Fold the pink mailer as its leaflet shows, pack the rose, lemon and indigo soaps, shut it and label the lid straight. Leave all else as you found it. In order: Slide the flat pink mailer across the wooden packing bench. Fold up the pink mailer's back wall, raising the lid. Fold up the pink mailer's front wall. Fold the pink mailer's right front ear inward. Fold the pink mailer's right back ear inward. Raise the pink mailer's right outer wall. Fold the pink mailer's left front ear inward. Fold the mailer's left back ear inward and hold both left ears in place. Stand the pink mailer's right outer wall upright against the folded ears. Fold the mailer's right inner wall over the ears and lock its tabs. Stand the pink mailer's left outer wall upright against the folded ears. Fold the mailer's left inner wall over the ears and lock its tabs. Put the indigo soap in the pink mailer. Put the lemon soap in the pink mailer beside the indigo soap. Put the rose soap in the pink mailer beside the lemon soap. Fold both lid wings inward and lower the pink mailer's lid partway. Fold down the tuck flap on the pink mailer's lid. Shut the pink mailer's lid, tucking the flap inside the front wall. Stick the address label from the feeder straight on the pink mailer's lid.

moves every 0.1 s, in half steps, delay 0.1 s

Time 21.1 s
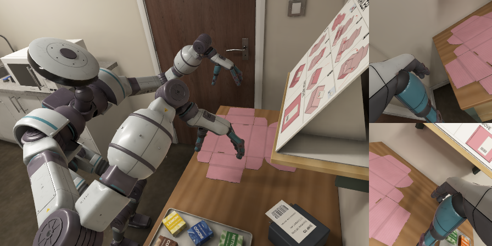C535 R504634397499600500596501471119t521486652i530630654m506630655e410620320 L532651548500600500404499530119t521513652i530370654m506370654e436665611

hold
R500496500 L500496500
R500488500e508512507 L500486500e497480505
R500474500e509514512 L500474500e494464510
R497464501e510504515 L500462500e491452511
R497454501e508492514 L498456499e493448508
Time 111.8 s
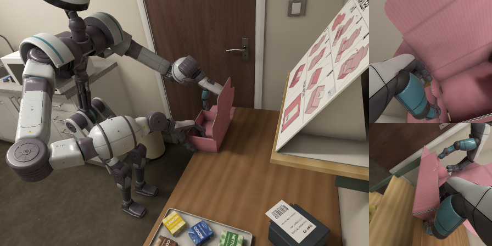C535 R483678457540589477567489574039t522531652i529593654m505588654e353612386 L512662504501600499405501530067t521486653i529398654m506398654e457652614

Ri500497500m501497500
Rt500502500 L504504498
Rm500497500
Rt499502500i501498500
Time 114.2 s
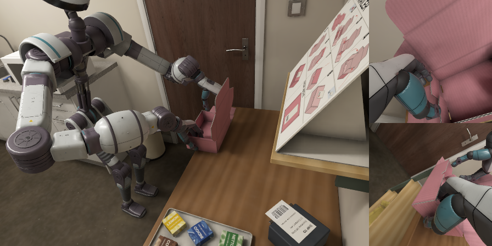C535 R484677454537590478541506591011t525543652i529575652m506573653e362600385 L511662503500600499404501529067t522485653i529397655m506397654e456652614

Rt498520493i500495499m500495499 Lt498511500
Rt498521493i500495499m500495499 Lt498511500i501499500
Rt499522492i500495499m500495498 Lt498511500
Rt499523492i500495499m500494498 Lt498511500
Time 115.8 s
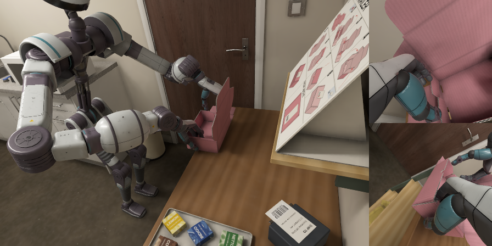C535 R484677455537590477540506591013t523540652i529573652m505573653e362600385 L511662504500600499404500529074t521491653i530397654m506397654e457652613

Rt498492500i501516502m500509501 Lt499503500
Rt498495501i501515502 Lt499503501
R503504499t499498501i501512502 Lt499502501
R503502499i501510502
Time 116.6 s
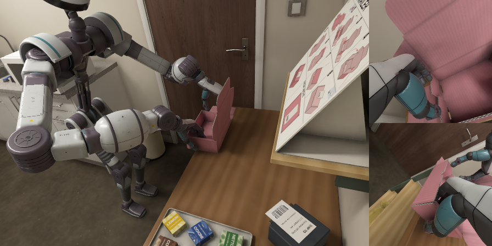C535 R484676455537590478540506591036t521532653i530592655m506585655e362600385 L511662504500600499404500529069t521486654i530397654m506396654e457652613

Ri501500501 Lm500501500
R503504499i500500501
R501482494i500499500m500498499 Lt499508500
R498454487i500499500e492470490 Li500499501
R500430488i500496499m499497499
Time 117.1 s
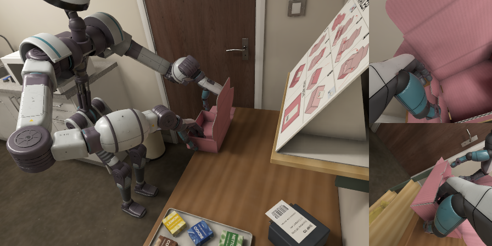C535 R484675455537590478540506591035t521532653i530591656m506584655e362599384 L512662504500600499404500530068t522485654i530397654m506397654e456652613

R501426494501500503500i500496499 Lt499509500m500499500
R503442490506500513500i499495499 Lt499509499
R507458481515502522500m500501500 Lt498510499
R510480476519502530500i500497499
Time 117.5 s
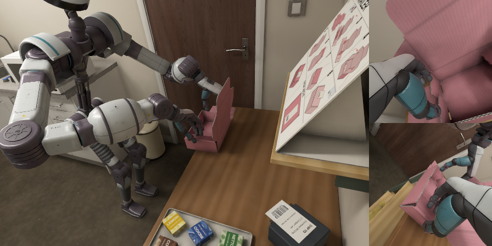C535 R483661453535591479540506591032t521532653i530588655m505582654e361592383 L511662504500600499404501530068t522485653i530397655m506397654e456652614

R511490474520500533500i500499500 Lt498510500
R508498475522500534500i500501500e536496510
R510498476521502531500 Li501498499
R508500482515502522500
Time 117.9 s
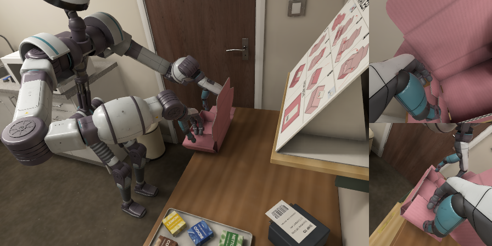C535 R483657448514599492539501592031t521533653i530585654m506583654e367591384 L512662504501600499404501529070t521487653i530397655m506397654e456652614

hold
hold
hold
hold
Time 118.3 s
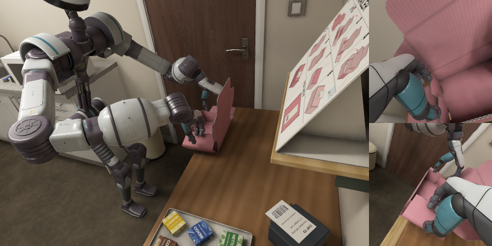C535 R484657446505600499540499592031t521533653i530586654m506583654e370591385 L512662504500600499404500529070t521487653i530397654m506397654e456652613

R497492498503510495500t500497500i500503500m500503500 Lt499505501i500501501m500501500
R489482498505522487500t500494500i500506500m500507500 Lt500497501i500504501m500504500
R481482496508530482500t500491500i500509500m500509500 Lt501487499i500509500
R480490498509532480500t500490500i500511500m500511500 Lt502473496i499518498m500509498
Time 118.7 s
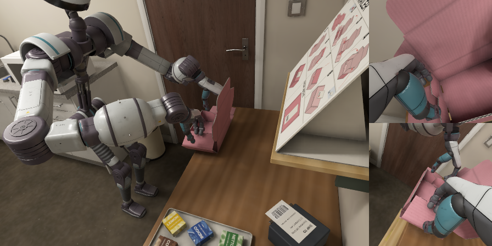C535 R483655446508600500547496588037t521530653i530589654m506586654e365590383 L512662504500600499404501530067t521485653i530398654m506398654e456652614

R481500496509532480500t500489500i500511500m500511500 Lt503466493i499524496m500511497
R485502498508532479500t500488500i500511500m500511500 L503524499t502474496i500513498m500508499
R485504498508532479500t500489500i500509500m500510500 Lt499514503i501489502m500498502
R481500501510532478500i500505500 L498506499t498531505i501481503m500491502
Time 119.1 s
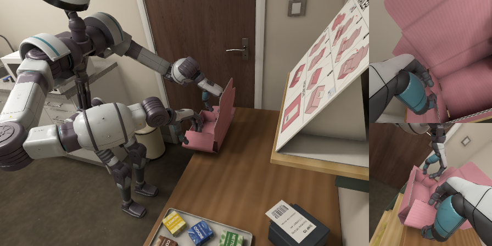C535 R479654446522597502564484575064t521517653i530602654m505600654e350591380 L511665504499600500405499530021t524456648i529420652m506409652e456653614

R479500500509530480500i500501500 Lt498534504
R486502501505518487500i500499500e469500498 Lt499525500i500494500
Re489498498 Lt499515499
hold
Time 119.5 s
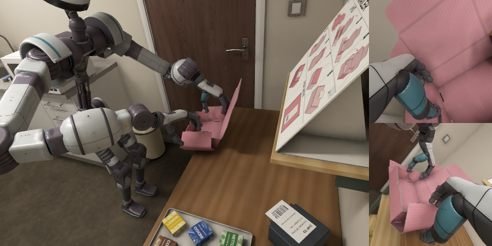C535 R476653446535594502575471560076t521510653i530607654m505606654e339591378 L510665504501600500405501530067t521489653i530402654m506401654e455653614

Lt500502500
Lt500498501
Lt501495501
R498500499 L500500500t501493501
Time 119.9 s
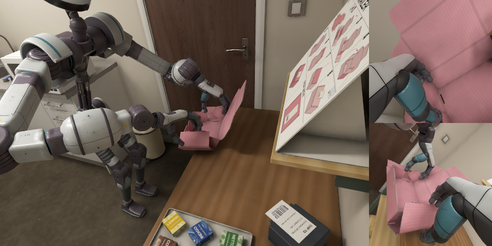C535 R477653446535594502575471560076t521510653i530606654m505606654e339591378 L511665504501600500405501530074t521495653i530401654m506401654e455653614

R496502500502506497500 Lt501492500
R492504498505514491500 L503504499t500493500
R487506499505522487500 Lt500494500
R483502502507526483500 Lt500496500
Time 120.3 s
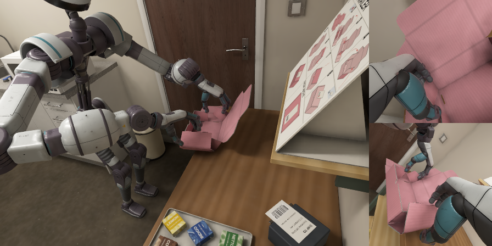C535 R476653446538593501576468556076t521510653i530606654m505606654e336592378 L511665504501600500405501530065t522486653i530401654m506400654e455653614

R482502503507528483500 Lt500497500
R483502502506528482500e454554515 Lt500498500
R486502501506528482500
R486502501507528481500 Lt499500500
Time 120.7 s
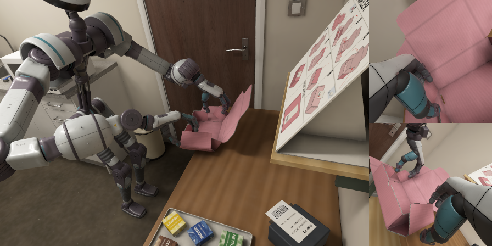C535 R473653446547588498581457539076t521510653i530606654m505606654e327602381 L511665504501600500405501530061t522482653i530401654m506400654e455653614

R483504502507528481500 Lt500501500
R483504502507530481500
R483504502508534479500 Lt500501500
R484504504508534479500
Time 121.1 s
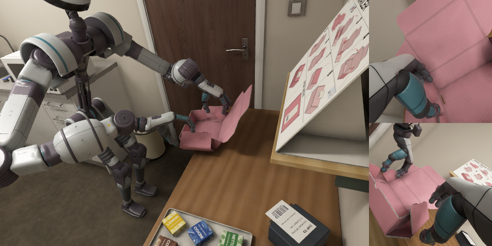C535 R470653445557582492581445520076t521510653i530606654m505606654e319615386 L511665504501600500405501530061t521482653i530401654m506400654e455653614

R483506502508534479500
R485506503508534479500e478586554
R485512503508534479500e482588562
R488516505508534479500e486594571
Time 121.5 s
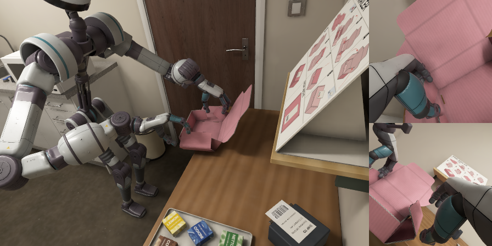C535 R467653445565574482574433497076t521510653i530606654m505606654e313632395 L511665504501600500405501530062t521483653i530401654m506400654e455653614

R491528504507534481500e490596580
R506556506504526486500e498588578
R520580505501516491500e508574570
R532570500e517550547
